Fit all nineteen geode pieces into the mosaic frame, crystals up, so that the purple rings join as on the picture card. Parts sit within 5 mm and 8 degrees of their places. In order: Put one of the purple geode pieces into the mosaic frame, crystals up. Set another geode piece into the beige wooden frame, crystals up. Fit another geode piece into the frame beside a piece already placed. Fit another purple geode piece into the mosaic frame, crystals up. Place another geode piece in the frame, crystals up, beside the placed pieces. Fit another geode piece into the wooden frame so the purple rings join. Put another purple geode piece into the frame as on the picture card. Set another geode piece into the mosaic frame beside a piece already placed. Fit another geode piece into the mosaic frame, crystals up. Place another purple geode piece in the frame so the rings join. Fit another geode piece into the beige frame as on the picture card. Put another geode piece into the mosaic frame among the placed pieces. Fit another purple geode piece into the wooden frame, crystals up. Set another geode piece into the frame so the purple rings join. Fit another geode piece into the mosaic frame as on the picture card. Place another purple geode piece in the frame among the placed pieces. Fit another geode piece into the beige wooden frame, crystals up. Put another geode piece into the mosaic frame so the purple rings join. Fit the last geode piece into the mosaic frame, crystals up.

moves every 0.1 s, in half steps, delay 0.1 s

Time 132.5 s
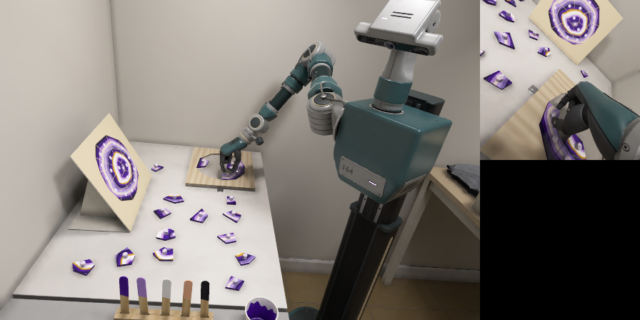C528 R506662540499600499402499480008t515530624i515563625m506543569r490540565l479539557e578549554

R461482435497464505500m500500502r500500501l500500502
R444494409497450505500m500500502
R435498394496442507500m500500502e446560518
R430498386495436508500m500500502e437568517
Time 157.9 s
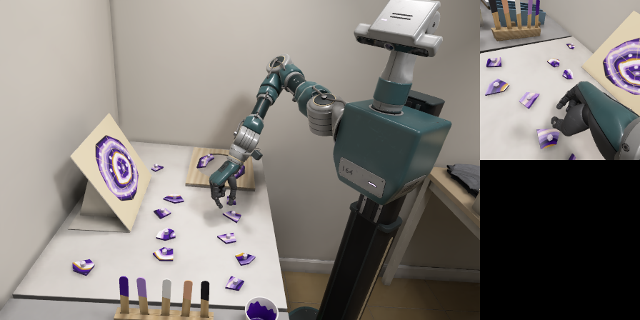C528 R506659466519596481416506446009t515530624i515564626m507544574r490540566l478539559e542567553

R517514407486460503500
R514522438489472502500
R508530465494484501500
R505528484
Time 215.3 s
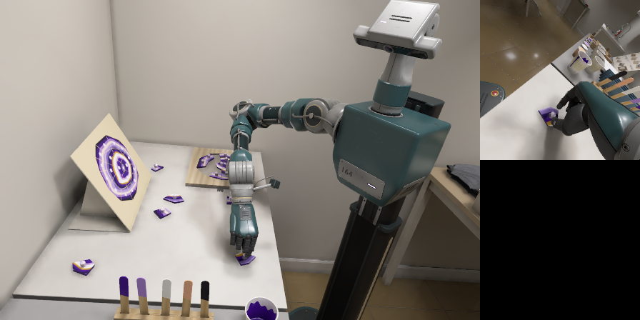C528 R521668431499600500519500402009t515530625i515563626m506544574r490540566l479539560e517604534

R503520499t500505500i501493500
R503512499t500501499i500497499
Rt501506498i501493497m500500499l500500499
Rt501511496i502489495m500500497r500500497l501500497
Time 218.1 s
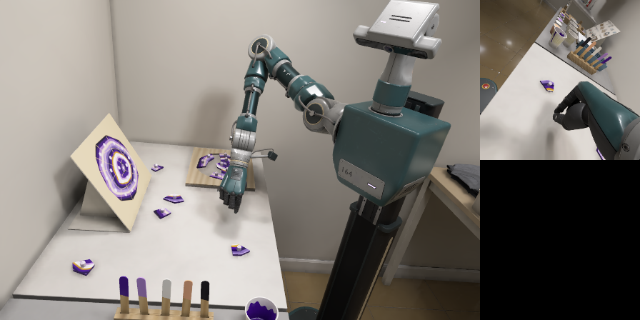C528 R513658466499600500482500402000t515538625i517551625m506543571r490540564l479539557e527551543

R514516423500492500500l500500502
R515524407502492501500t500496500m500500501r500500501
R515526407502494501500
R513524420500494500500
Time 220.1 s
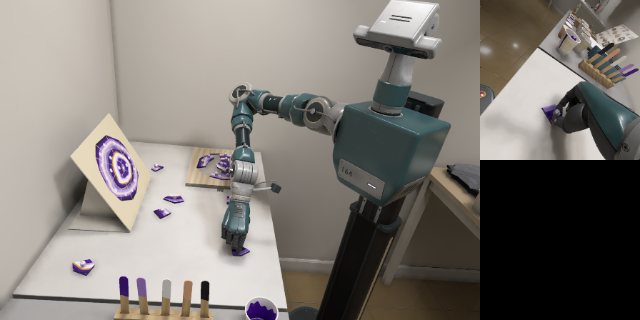C528 R517672439500600500490500401003t515534625i515561625m506543574r490540566l479539560e515590537

Rt500502499i500498499
Rt501507498i501494498m500500499r500501499l500500499
Rt502513496i502491496m500500497r500500497l501500497
Rt502514495i502489496
Rt501513496m500500497r500500497
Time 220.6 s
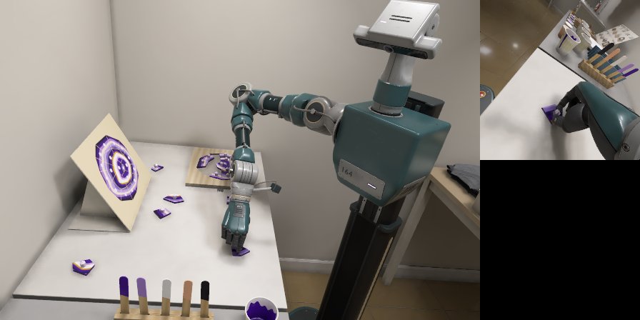C528 R517673439500600500490500401000t515536624i516559625m506544572r490540564l479539558e515590537

Rm500500497r500500497l501500497
Rm500500497
Rm500500497r500500497
R503498499m500500497r500500497l500500498
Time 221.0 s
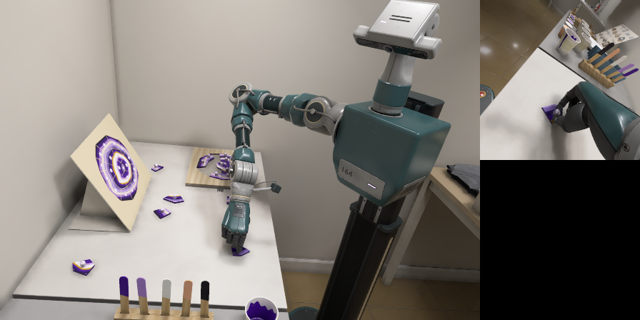C528 R517673439500600500490500401000t515537624i516559625m506544569r491540561l480539555e515590537

R503482499
R501460498m500500497r499501498l500501498
R501440503499502502500
R499434516501504503500m500500497r499501498
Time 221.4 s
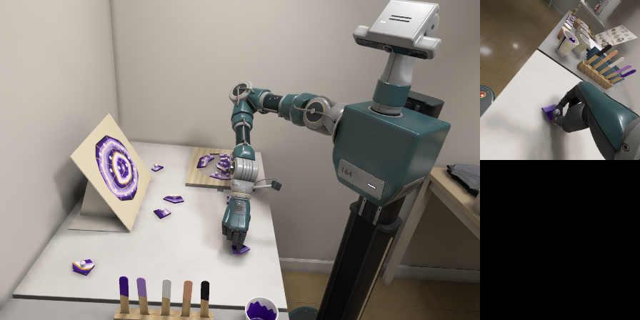C528 R517667439500600500490500401000t515537624i516559625m507544566r490540558l479540553e516585538

R496450540502510501500m500501498r500501499l500501499
R490474567500516500500
R484492595500522500500e553382525
R480496613500526500500t502512496r500501499l500501499e569386523
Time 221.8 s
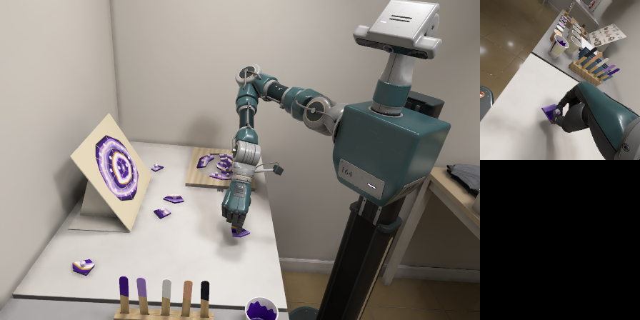C528 R515659450499600500481500402000t515537624i516559625m507545563r490541557l479541552e523565543

R478498624500528500500e580402520
R478500626500530500500
R478502626500530500500m500500499r499502499
R478502626501530498500
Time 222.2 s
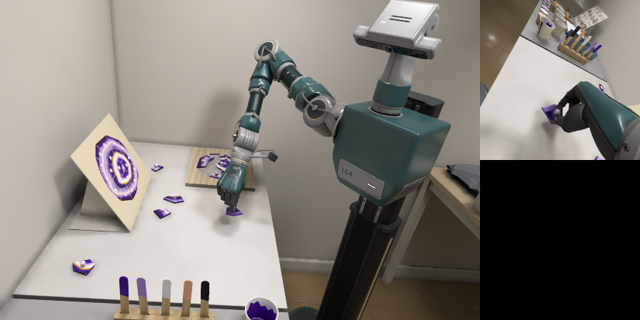C528 R509658475499600499460499408000t515537624i516559625m507545563r490542556l478542551e540548548

R478500626503528499500
R478500624502528501500
R478500624500530500500
R476500625500530500500
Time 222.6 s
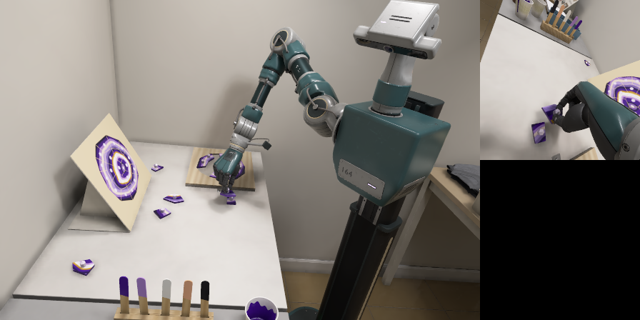C528 R505658499499600500444499417000t515537624i516559625m507545562r490543556l478542551e548541547

R476500625501530498500
R476500622501530498500
R476500622502530501500
R475502620502530501500
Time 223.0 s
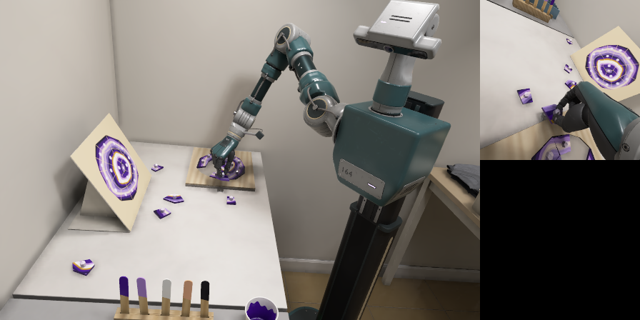C528 R500658525500600499427499431000t515537624i516559625m507545562r490543556l478542551e550537546

R478506607502526501500
R481514588501522498500
R488526556500514500500
R494534532502508501500
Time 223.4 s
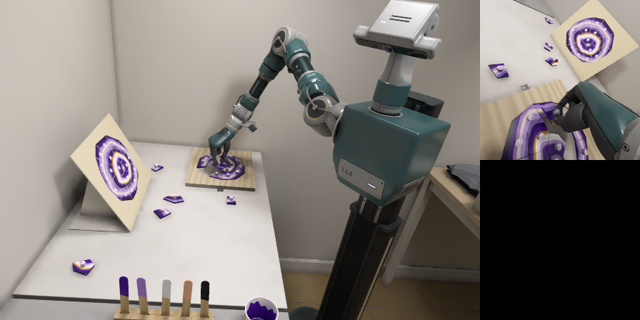C528 R495660550500600499415500448000t515537624i516559625m507545562r490543556l478542551e546542547

R498530511
R500522500
R500512496
hold
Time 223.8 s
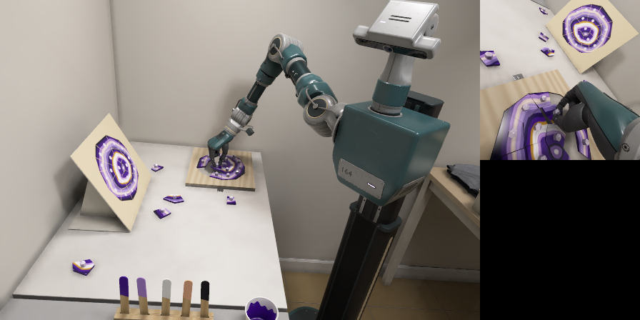C528 R494666553499600500414499449000t515537624i516559625m507545562r490543556l478542551e545546549

hold
R501498498
hold
hold
hold
R499498497
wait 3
R501500498500502500500
R498504499500504500500
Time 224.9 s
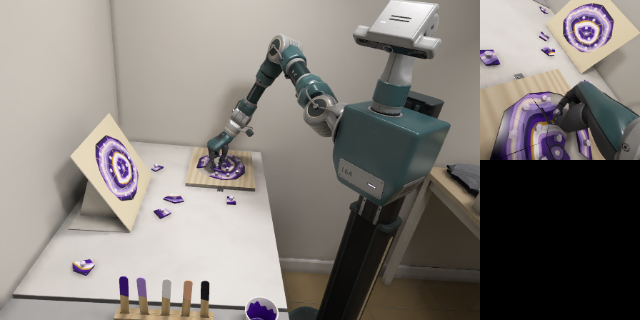C528 R494666553499600500414499449000t515537624i516559625m507545562r490543556l478542551e545546549

R498506499
R499510497
R502510497501502498500
R503510495501504498500
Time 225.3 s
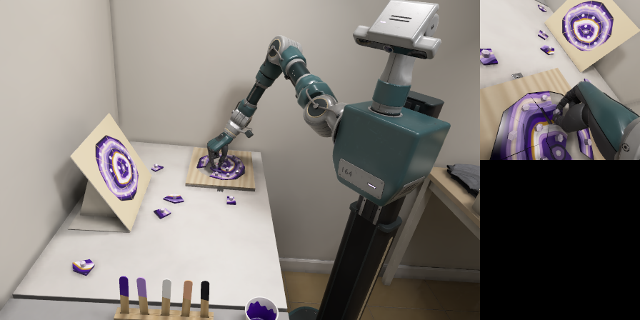C528 R493668553499600500413499451000t515537624i516559625m507545562r490543556l478542551e545548549

R505508496500504500500
R505506496500504500500
R504504498
R502502497502502501500
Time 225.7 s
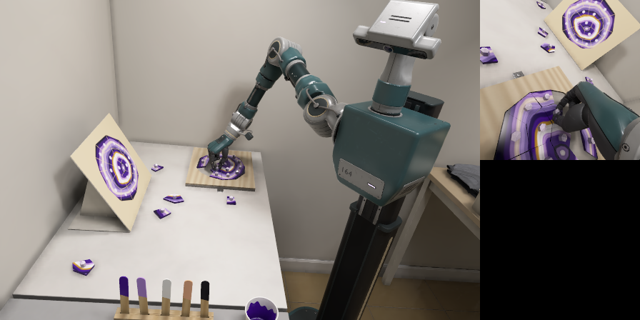C528 R494670552500600500411500454000t515537624i516559625m507545562r490543556l478542551e545549550

hold
R501500498500500500500
hold
hold
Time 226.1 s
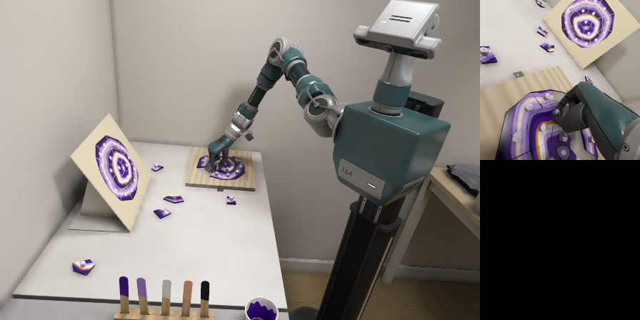C528 R494670552500600500411500454000t515537624i516559625m507545562r490543556l478542551e546549550

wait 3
R499498497t502508498i501492498
R499496497t500502499i500498499
Rt500499500i500501500
R501494498t500499500i500501500
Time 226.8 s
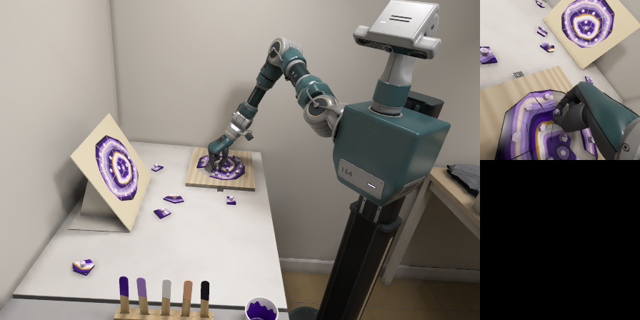C528 R494669552500600500411500454002t515536624i516560625m507545562r490543556l478542551e546548550

Rt500498500i500502500
Rt500498500i500502500
Rt500497500i500503500
Rt500496500i500502500m500500502r500499502l500499501
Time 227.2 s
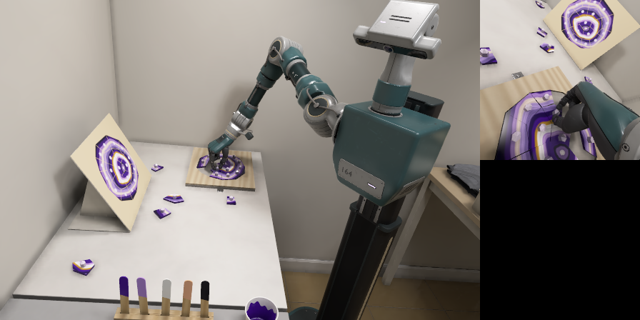C528 R494669552500600500411500454005t515534624i516562625m507545562r490543556l478542551e546548550

R501496498i499500500m500499507r501496504l501497503
R501484498i499500500m500499509r500499505l500499504
R499468497r500499503l500499503
R495454497502498501500m499501504r500500506l500499506
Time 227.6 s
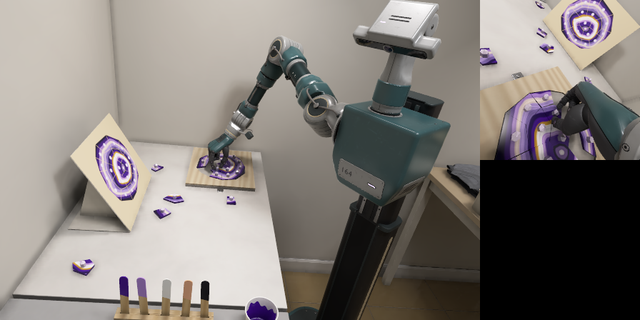C528 R494667552500600500411500454009t515530624i515564625m507543570r490541560l478540554e547545549

R483450496501496503500m499500502
R457462496504490505500m500500502r500500505
R429480495507484507500m500500502r500500502
R400494493510480511500m500500502
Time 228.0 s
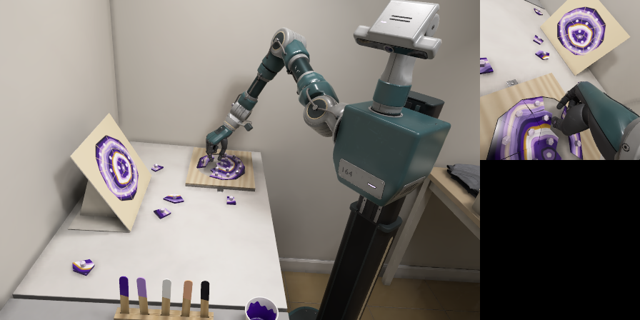C528 R488658552497600502414499449009t515530624i515564625m506544573r490541565l478539559e544541546

R381498492511476512500
R372500492513474513500
R372498492515474514500
R374498493515474514500
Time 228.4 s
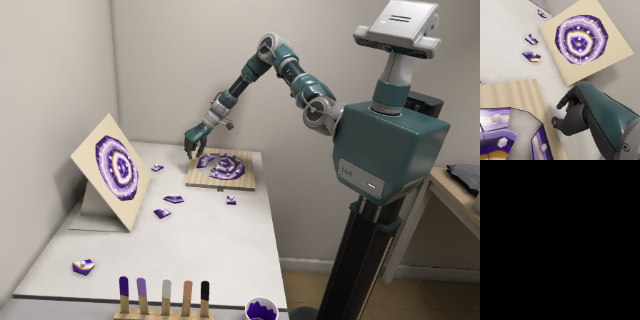C528 R463658551488599509424497435009t515530624i515564625m506543574r490540566l478539559e531550544

R377498495516474513500
R389506495514478511500
R407512497512482510500
R439520499507488507500
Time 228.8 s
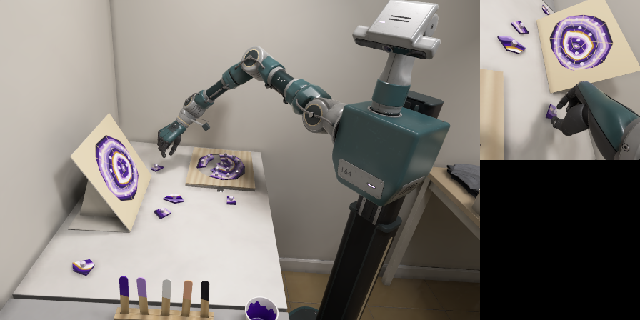C528 R439658550479596516436499423009t515530624i515564625m506543574r490540566l478539559e522560542

R467526500504494505500
R489526498502498504500
R501520498
R504508498502500501500
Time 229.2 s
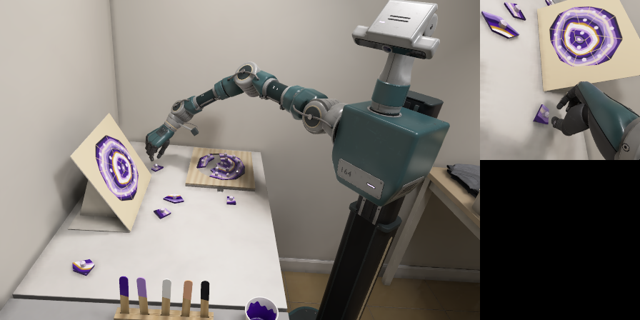C528 R430664550475595518441500419009t515530624i515564625m506543574r490540566l478539559e519573541

hold
hold
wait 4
R506496499
hold
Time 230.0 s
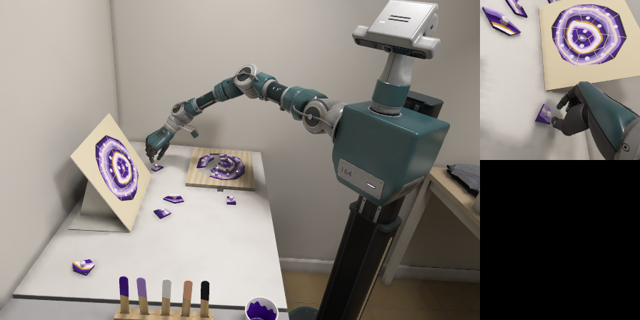C528 R430665550475595519441500419009t515530624i515564625m506543574r490540566l478539559e519574541

hold
hold
R506512499
R504524500t500503500i500498500
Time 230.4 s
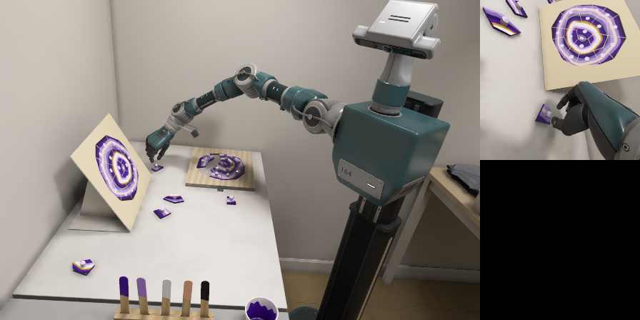C528 R430665550475595519441500419009t515530624i515564625m506543574r490540566l478539559e518574541

R504530500t500505500i500495500
R503526499
R504518498t500505500i501495500
R506510499t500504500i501495500
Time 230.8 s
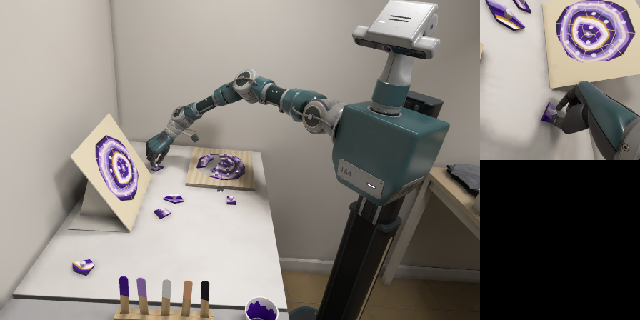C528 R430671550475595519441500419003t515534624i516560626m506544574r490540566l478539559e518579541

R506502499t501503499i501497499
Rt501507497i501492497m500500498r500500498l501501499
Rt502511496i502488495m500500497r500500497l501501497
Rt501512496
